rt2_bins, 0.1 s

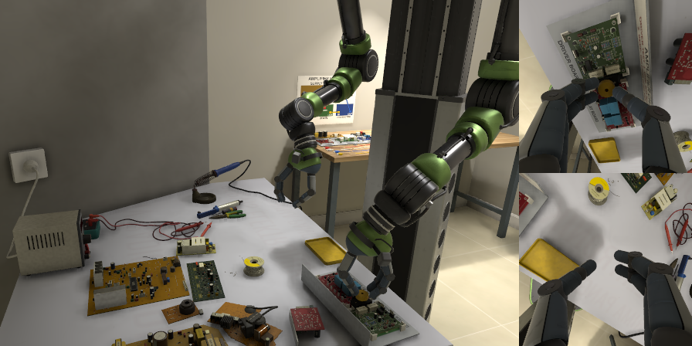R 282 -190 135, 39 -13 -91, 23 -95 23, 25, tips 0 -22 145, 12 21 146, -12 21 147. L 425 103 57, -2 1 -100, 66 -75 -2, 19, tips 0 19 145, 12 -18 147, -12 -18 146. Base. Camera 1122 372 543, -74 -59 -31, -63 78 2

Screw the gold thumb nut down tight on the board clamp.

0 128 128 128 128 128 128 204 128 128 128 128 128 128 128 128 128 129 128 129 128 128 133 218 128 128 128 128 128 128 128 128 128 128 128 128
